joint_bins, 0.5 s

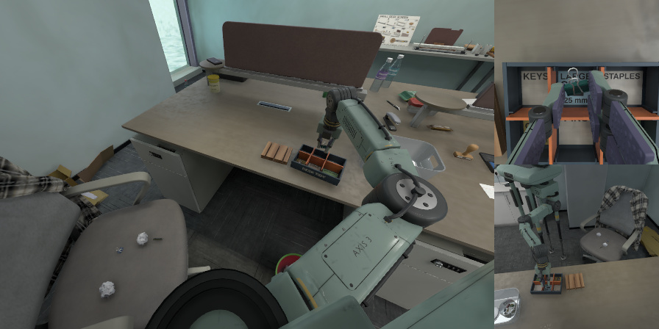R joints 85 93 -86 67 82 -82 -144, 666 -550 845, 16 -22 -96, -81 -59 0, 23. Torso joints 605. Base. Camera 231 -29 1336, 65 -25 -72, -36 -93 0

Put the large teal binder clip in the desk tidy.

120 121 126 114 130 122 120 0 128 128 128 128
